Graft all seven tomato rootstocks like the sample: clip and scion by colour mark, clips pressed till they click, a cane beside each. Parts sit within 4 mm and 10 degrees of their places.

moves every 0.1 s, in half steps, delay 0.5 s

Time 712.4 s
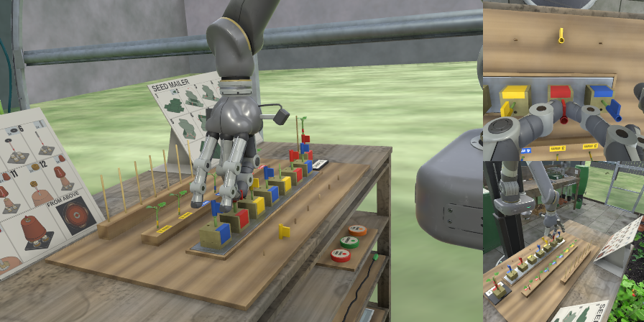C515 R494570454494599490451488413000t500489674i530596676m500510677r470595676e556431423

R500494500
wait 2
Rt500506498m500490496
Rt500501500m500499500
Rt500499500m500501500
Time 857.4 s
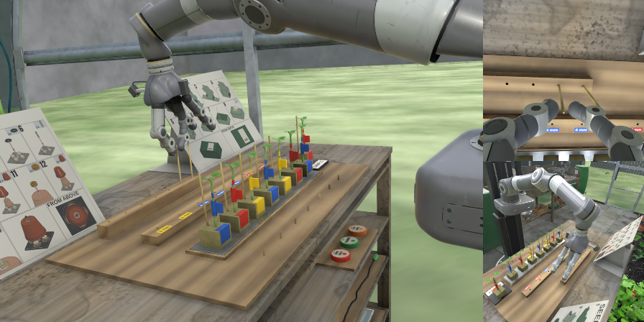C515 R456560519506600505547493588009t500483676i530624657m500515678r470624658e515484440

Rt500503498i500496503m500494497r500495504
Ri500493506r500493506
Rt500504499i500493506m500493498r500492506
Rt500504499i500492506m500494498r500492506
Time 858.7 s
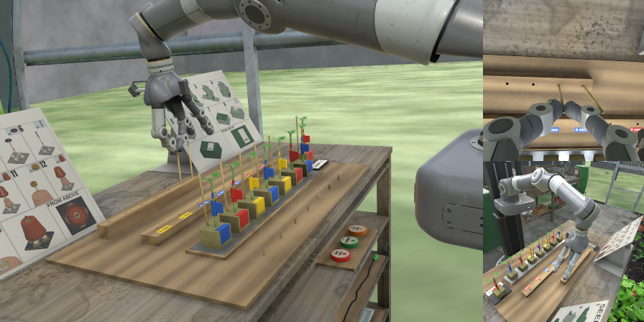C515 R456559519506600505547493588000t500487676i530609669m500510678r470608670e515484440

R500492500
hold
hold
hold
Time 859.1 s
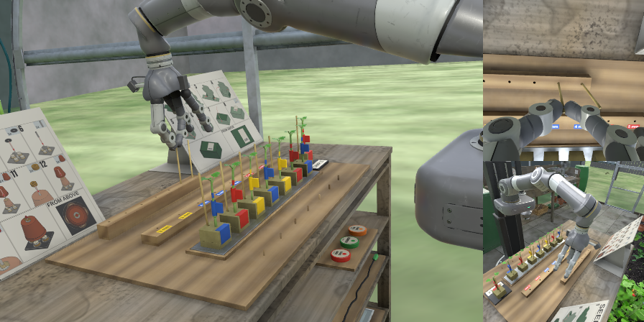C515 R456555519506600505547493588000t500487676i530606671m500510678r470605671e516483441

R501492498
R500484500
R500476500
R507472500
R532472502
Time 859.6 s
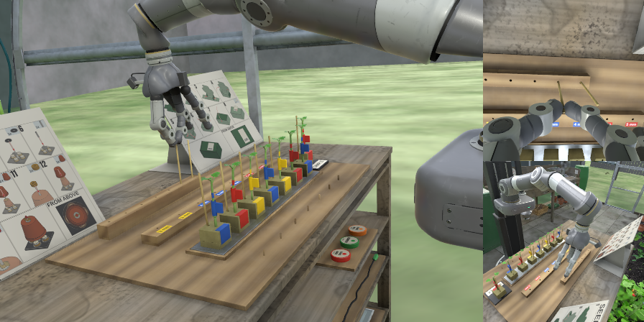C515 R456555519506600505547493588000t500487676i530606671m500510678r470605671e516483441

R559476501
R581482501502500501500e513422451
R593490501
R598494500503500499500
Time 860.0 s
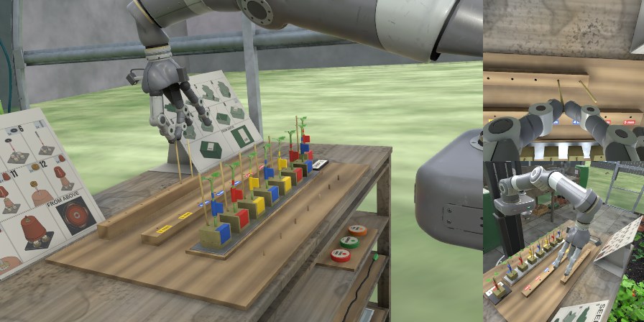C515 R457550519506600505547493588000t500487676i530606671m500510678r470605671e517481441

R600496501
R600498501502500497500
R599498503502502497500
R599498503
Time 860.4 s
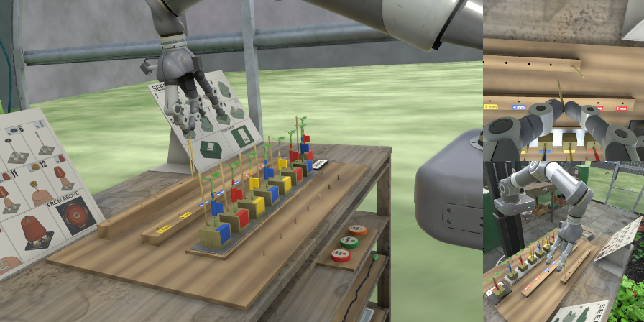C515 R470546520505600505547493588000t500487676i530606671m500510678r470605671e520465432

R599500503503500499500
R594502502
R588504501
R568510502
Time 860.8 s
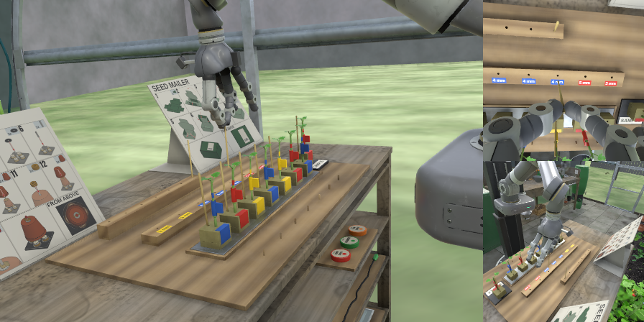C515 R493546520506600507547491588000t500487676i530606671m500510678r470605671e527452426

R544516503501500498500
R519514500
hold
R500500500
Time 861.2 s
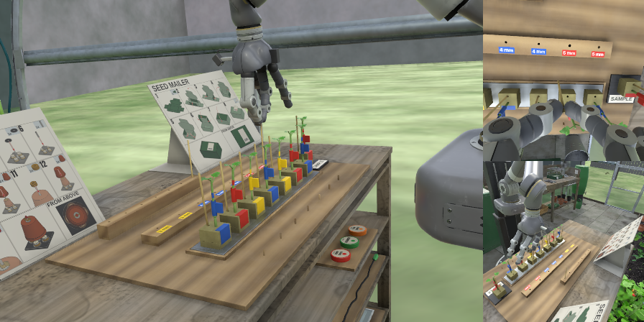C515 R516546520505599509547490587000t500487676i530606671m500510678r470605671e535444424

hold
hold
hold
R500504500
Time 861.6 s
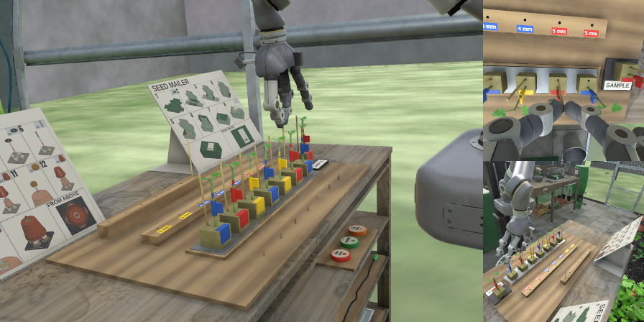C515 R522549520506599509547489587000t500487676i530606671m500510678r470605671e537443424

R500506500
R500506500
R500506500
R500506500
R500504500
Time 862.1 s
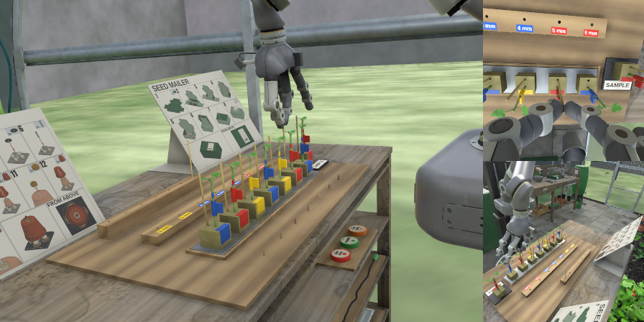C515 R522549520506599509547489587000t500487676i530606671m500510678r470605671e537443424

hold
hold
hold
hold
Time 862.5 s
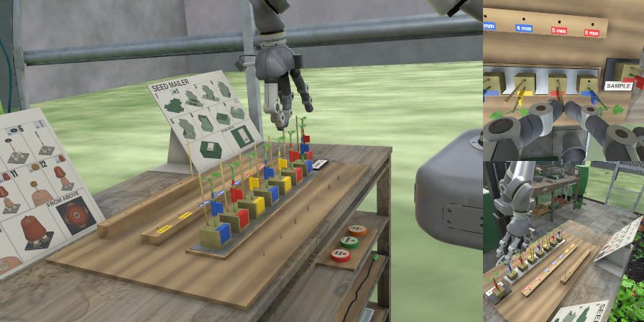C515 R522551520506599509547489587000t500487676i530606671m500510678r470605671e536443425

hold
hold
R498506499
R497512498
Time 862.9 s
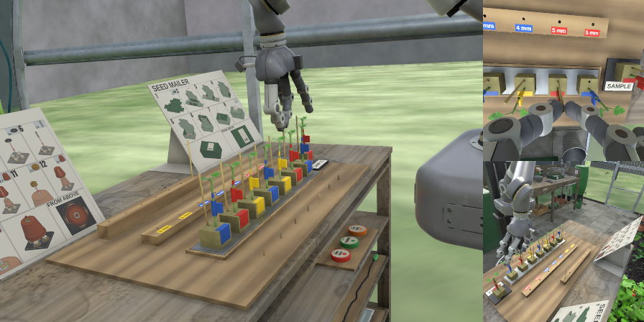C515 R522551520506599509547489587000t500487676i530606671m500510678r470605671e536443425

R496516499
R496518499e486514500
R498514499501502498500e487512498
R501510498e494504501
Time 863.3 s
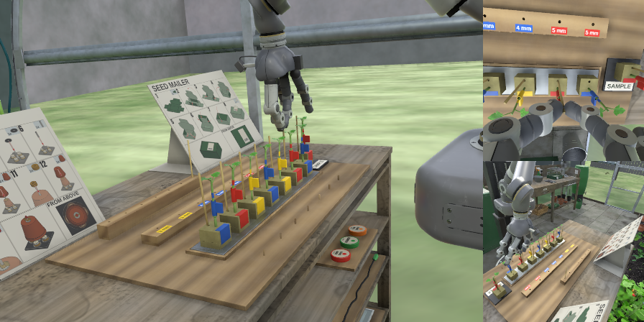C515 R522551520506599509547489587000t500487676i530606671m500510678r470605671e536444425

R503504499500500500500e498502503
Re499502502
R500502500
hold
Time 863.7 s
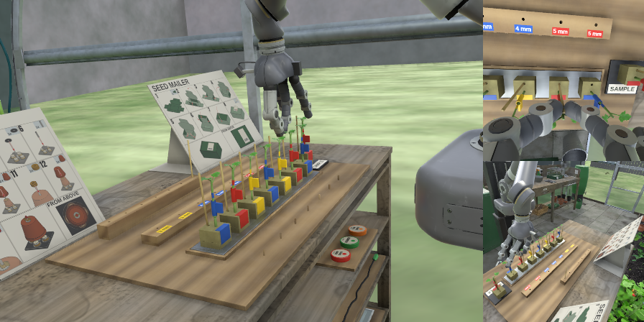C515 R521555520507599510548488587000t500487676i530606671m500510678r470605671e534446425

hold
hold
Rt500502499m500497499
Rt500499500m500499500
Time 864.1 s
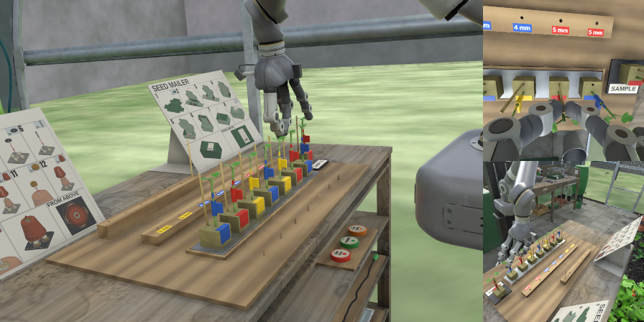C515 R521556520507599509548488587000t500487676i530606671m500510678r470605671e533446425

Rt500498500m500502500
Rt500497500m500503500
Rt500496500m500504500
Rt500495500i500505497m500505500r500506497
Ri500512492r500512492
Ri500514490r500514490
Ri500512491r500511492
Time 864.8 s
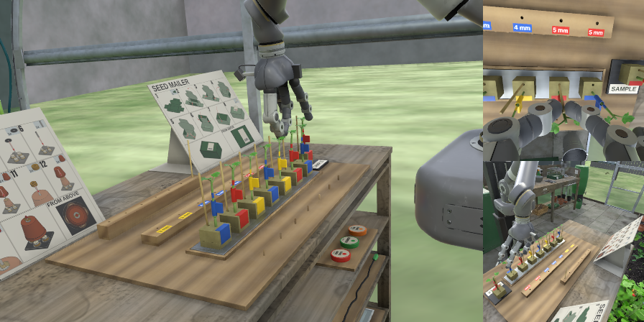C515 R521556520507599509548488587004t500485676i530606671m500512678r470605671e533446425

Ri500508493r500509493
Ri500505496
Ri500503497r500503497
hold
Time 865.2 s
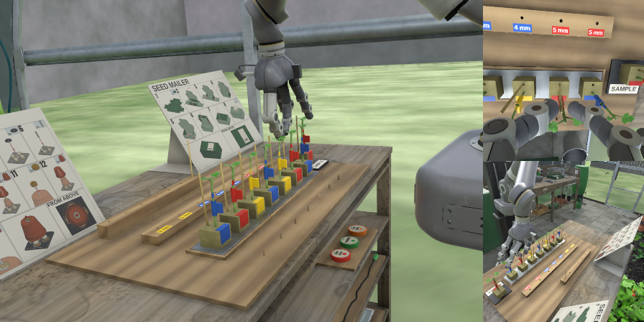C515 R521556520507599509548488587012t500481676i530613666m500516678r470613667e533446425

hold
R500494500
R500482500
R500470500i500501500
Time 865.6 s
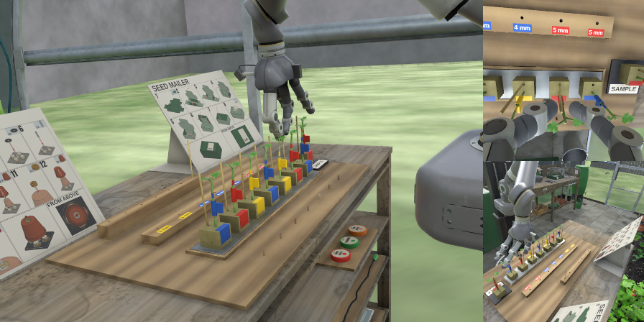C515 R521556520507599509548488587013t500480676i530624658m500517678r470623658e533446425

R500460500
R478462505
R438474510499500502500
R407490513
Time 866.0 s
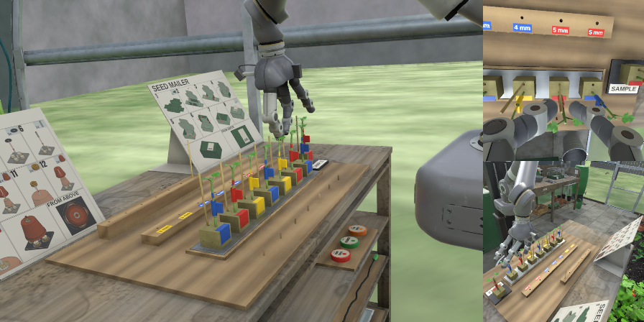C515 R521554520507599510548488587014t500480676i530624657m500517678r470625657e534445425

R398500517499500502500
R398506517499500504500
R398508517500498507500
R398510516
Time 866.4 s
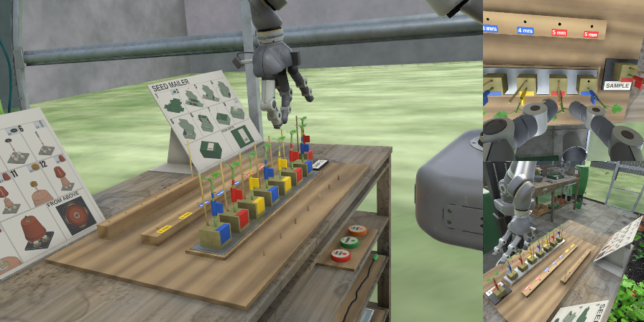C515 R518547521506599510548489587014t500480676i530625657m500517678r470625657e534445424

R396510515501500506500
R401512516501500506500
R404514515501500506500
R421516515499500504500
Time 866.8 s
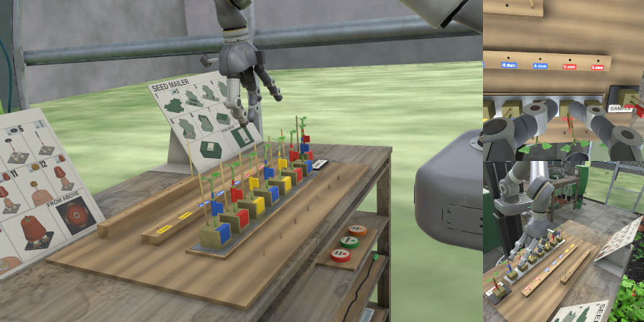C515 R495547524505600509548490587014t500480676i530625657m500517678r470625657e526456430

R443518510499500504500
R470514506
R489504502
hold
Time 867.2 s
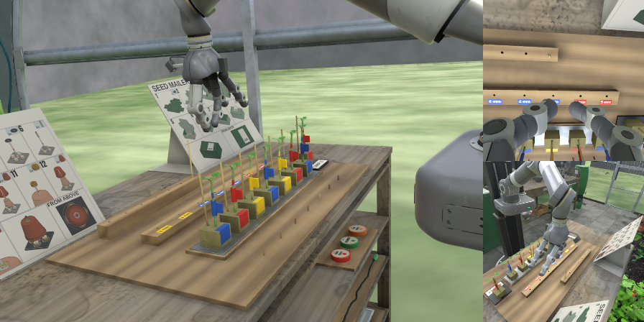C515 R470549528502600509548491587014t500480676i530625657m500517678r470625657e520471438

hold
hold
R502514501
R502526504498500499500
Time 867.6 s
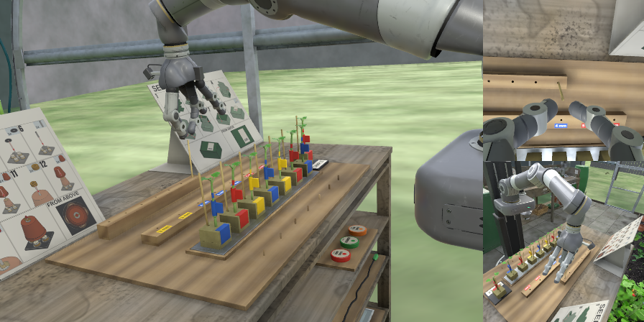C515 R462552530500600508548492587014t500480676i530625657m500517678r470625657e519480444

R502530504
R502526501
R501520498
R498512499
